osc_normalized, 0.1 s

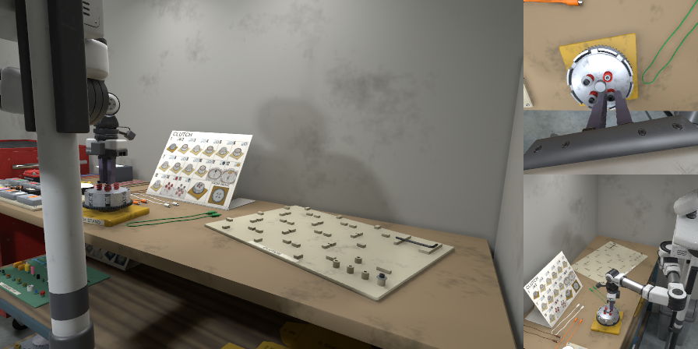R 521 244 123, -1 -1 -100, 15 -99 0, 16. Base. Camera -174 -592 299, 90 42 -14, 43 -90 4

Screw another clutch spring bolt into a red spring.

[0.000, 0.000, 0.000, 0.000, 0.001, 0.295, 0.71, 0.000, 0.000, 0.000]
